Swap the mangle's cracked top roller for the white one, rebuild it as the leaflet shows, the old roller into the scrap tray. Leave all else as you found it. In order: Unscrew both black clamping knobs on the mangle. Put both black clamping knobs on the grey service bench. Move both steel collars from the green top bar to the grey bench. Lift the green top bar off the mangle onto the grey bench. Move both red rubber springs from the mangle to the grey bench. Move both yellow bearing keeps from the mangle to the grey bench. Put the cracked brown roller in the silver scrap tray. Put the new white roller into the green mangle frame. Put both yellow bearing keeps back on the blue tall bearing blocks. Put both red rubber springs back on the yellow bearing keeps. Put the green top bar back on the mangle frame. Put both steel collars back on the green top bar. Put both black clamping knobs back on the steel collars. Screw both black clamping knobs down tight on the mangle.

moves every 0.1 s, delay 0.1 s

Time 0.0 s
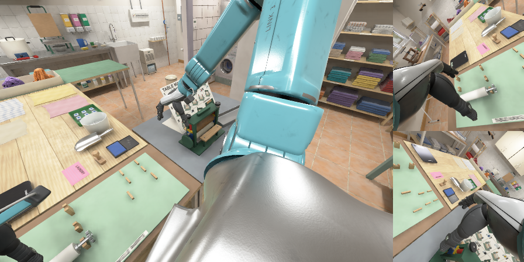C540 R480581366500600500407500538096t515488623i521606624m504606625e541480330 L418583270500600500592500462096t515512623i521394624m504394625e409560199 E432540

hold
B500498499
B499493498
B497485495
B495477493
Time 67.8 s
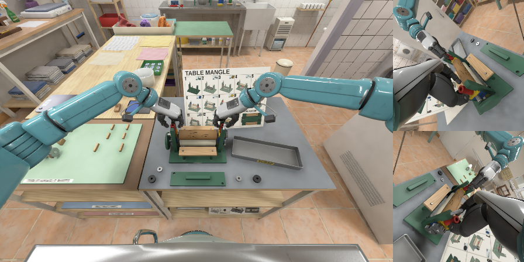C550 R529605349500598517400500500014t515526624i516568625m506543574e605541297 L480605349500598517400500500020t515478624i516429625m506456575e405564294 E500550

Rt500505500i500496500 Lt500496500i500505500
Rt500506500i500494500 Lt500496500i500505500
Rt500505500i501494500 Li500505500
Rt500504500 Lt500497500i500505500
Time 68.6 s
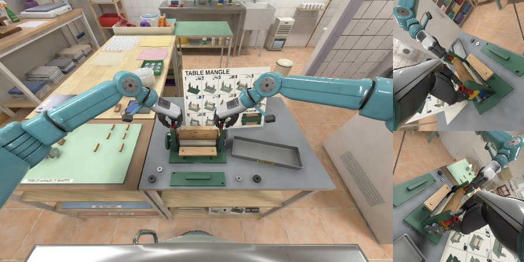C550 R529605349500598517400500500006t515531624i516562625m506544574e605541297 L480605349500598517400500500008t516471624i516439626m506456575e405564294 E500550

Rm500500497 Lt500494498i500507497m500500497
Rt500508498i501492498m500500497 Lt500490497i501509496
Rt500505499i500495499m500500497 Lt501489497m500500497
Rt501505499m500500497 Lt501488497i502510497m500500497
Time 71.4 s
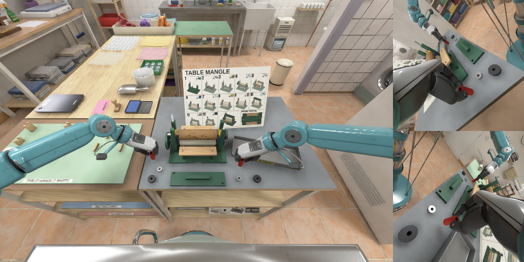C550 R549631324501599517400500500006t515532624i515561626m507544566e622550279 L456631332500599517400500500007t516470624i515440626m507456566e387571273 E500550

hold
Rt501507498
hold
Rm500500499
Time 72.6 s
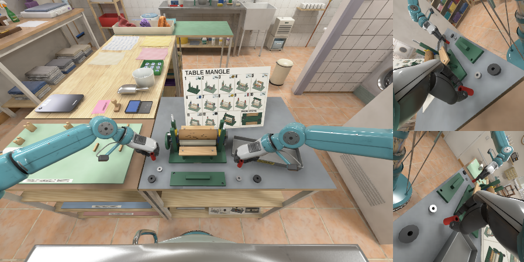C550 R549634324501598518400500501006t516532624i516561625m507545563e621551280 L456634332500599517400500500007t516470624i515440626m507456566e388573273 E500550

R499510500500499501500 L501509500
R500506500 L501506500
R500503500
Rt500509497i501491497
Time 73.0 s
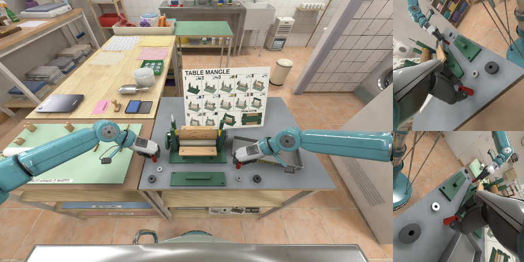C550 R548637324499598518400499500006t516532624i515561625m507545563e620553281 L456637332500599517400500500007t516470624i515440626m507456566e389574273 E500550

hold
Rt501509497
Rt501510497
Rt501505499i501496499 Lt500498500i500503499
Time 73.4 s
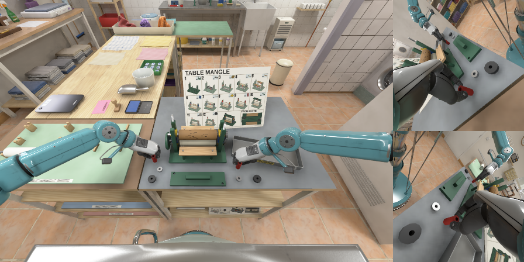C550 R548637325499598518400499500006t515532624i516561625m507545563e620553281 L456637332500599517400500500007t516470624i515440626m507456566e389574273 E500550

Rt500500501i500500501 Lt500501500i500501500
Rt500499500i500501500 Li500499500
Rt500498500i500501500 Lt500501500i500498500
Rt500498499i500502499 Lt500502500i499497500
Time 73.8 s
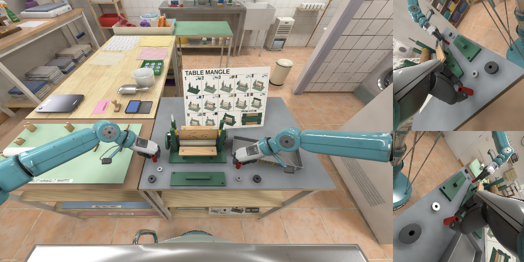C550 R548637324499598518400500500008t515530625i515562626m507545563e620553281 L456637332500599517400500500009t515471624i515440626m507456566e389574273 E500550

Rt500497500i500503500 Lt500503500i499497500
Rt500494500i499507500m500500502 Lt500507500i499490500m500500502
Rm500499507 Lt500505500i500492499m500499503
Ri500505500m500500505 Lt500502500m500499504
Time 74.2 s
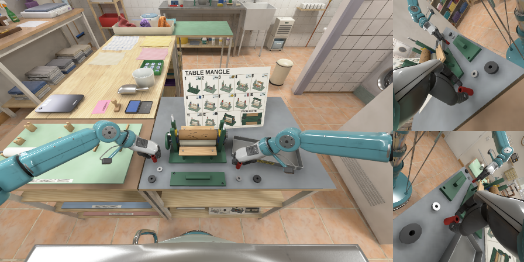C550 R548638324500598518400500500015t515526624i515567625m507545564e620553281 L456637332500599517400500500016t515476624i515433626m507456568e389574273 E500550

Rm500500503
Rm500499504
Rm500499505 Lm500500502
R500497500m499500505 L500497500
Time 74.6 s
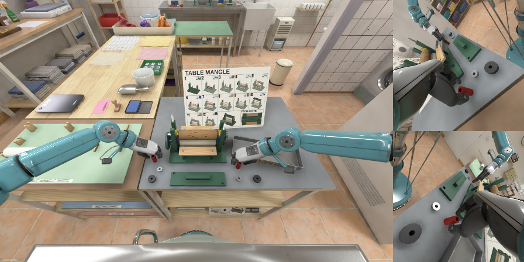C550 R548638324499598518400500500018t515524624i515570625m507543570e620553281 L456637332500599517400500500019t515477624i515429625m507455571e389574273 E500550

R500491500 L500492500
R500482500 L500482500m500500501
R500471500m500500501 L500470500
R498461502 L501460502m500501501e493482505
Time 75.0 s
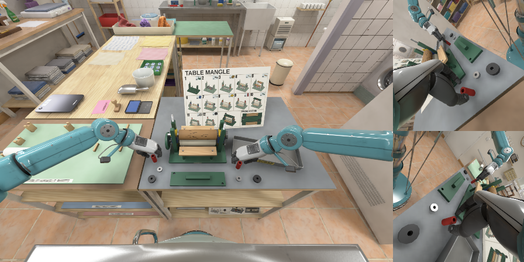C550 R548632324500598518400500500019t515524624i515571625m506544574e622550279 L456632332500599517400500500019t515477624i515429625m507455572e387571273 E500550

R495454506 L502454504
R493452508 L504451505m500501501
R493451509e500478503 L504450506500500500500
R493450509e498478504 L504449507
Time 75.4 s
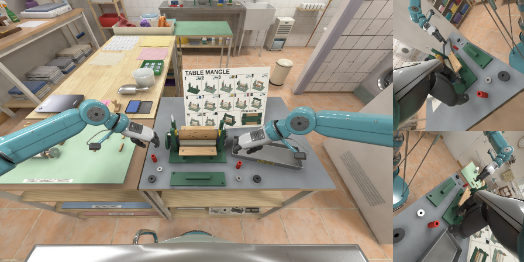C550 R546613327500598518400500500018t515524624i515571625m506543574e623541279 L457612333500598517400500500019t515477624i515429625m507456573e385563277 E500550

R492449509e496480505 L505449507
R489454513e493481509 L511454510
R483461521499501499500 L522464516
R477475529 L532479520
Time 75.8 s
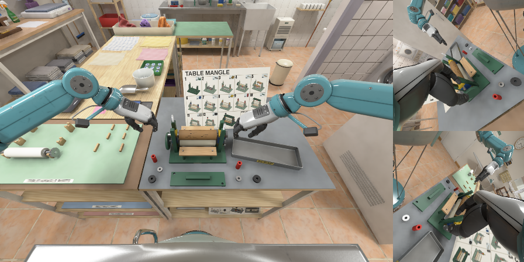C550 R542593332500598518400500500018t515524624i515571625m506543574e620533284 L461592338500598518400500500019t515477624i515429625m507456574e389557285 E500550

R474492534500500500500 L537494523
R476504531 L534504520
R481506524 L527505515
R487505516 L518504510501500500500
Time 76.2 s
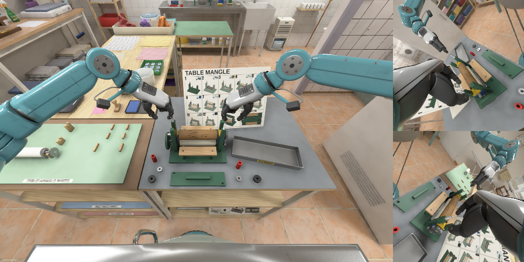C550 R532589345500599517400500500018t515524624i515571625m506543574e608534294 L475589346499599517400499500019t515477624i515429625m507456574e402558295 E500550

R492502510 L511503506
R496501505 L506502503
hold
hold
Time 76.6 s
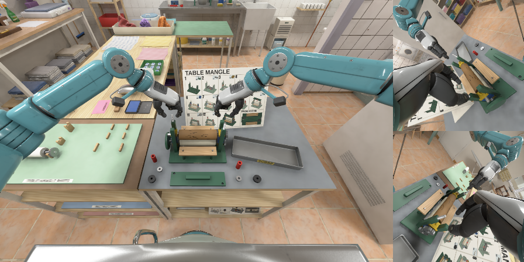C550 R529590348500599517400500500018t515524624i515571625m506543574e606534296 L480590348499598518400499500019t515477624i515429625m507456574e405558296 E500550

hold
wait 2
R500506500t500504500i499495500 L500505500t500495500i500504500
R500512500 L500511501
R500521500t500504500i500495500e499508501 L499521501
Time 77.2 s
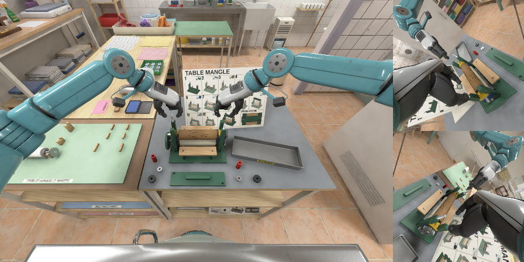C550 R529592348500598517400500500016t515525624i515569626m506543574e606536297 L480592348499598518400499500016t515474624i515431625m507456574e405559296 E500550

R500528501t500504500i500496500e497510502 L499528502500501499500t500496500i500504500
R500532500t500503499i501495499e497514502 L499532501t500501500i500499500
R499531500t501514496i502484495m500500497e497515501 L500530500t500490497i501510497m500500499
R500527499t500501500i500498500m500500499e497513501 L500526500t500499500i500501500m499500501
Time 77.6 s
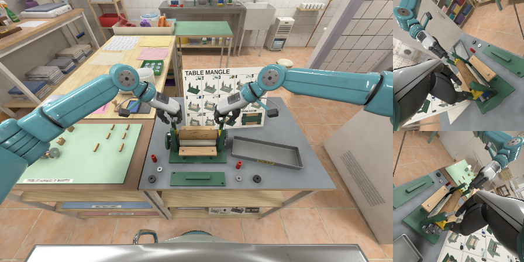C550 R529603349500598517400500500008t515530624i516563625m506543574e605541297 L479603349500598517400500501011t515471624i515434625m507456574e405565294 E500550

R500520500t501509498i501491498m500500498e497509501 L501519500t501493498i501507498m499500500
R500513500t500494502i499508502m500500502 L500514500t502483494i503516494m500500498
R500508500i499506501 L500508500t499503501i499498501m500500501
Rt499493502i499508502 L500504500t499501501i499497502m500500501
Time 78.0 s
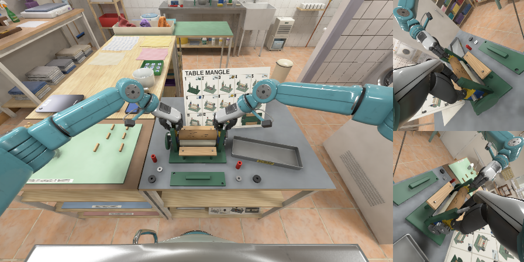C550 R529611349500598517400500500001t516535623i516558624m506543573e604544298 L479611349500598518400500501000t516460621i517446621m506457573e406568293 E500550

Rt499497501 Lm500500499
Lt500505501i499496501m500500501
Lt500505501m500500501
Rt500497501 Lt500505501m500500501
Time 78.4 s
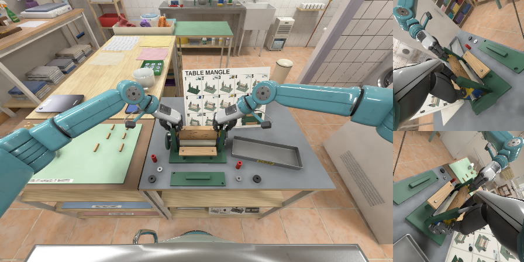C550 R529612349500598517400500500007t515532624i515564626m506544575e604545298 L479612349500598518400500501004t515466624i516439625m506457574e406568293 E500550

Rt500504501i501495500 Lt500496501i500503501
Rt500504500 Lt500495500
Rt499505500i500494500 Lt500494500i501505500
Rt500506500i500494500 Lt500495500i501507500
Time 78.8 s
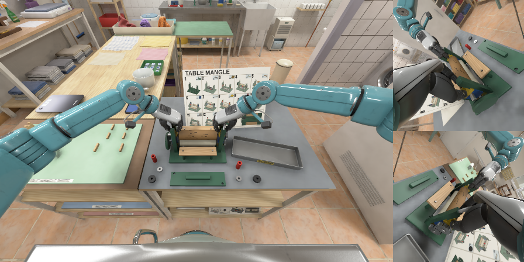C550 R529612349500598517400500500002t515535625i516559626m506544575e604545297 L479612349500598518400500501002t515465624i516440626m506456574e406568293 E500550

Ri500494500 Lt500501500i501506500
Rt500501499i500497499 Lt500501500i501506500
Rt500504498i501495498m500500499 Lt500496499i500504499
Rt501509496i502491496m500500497 Lt501490497i501506497m500500498
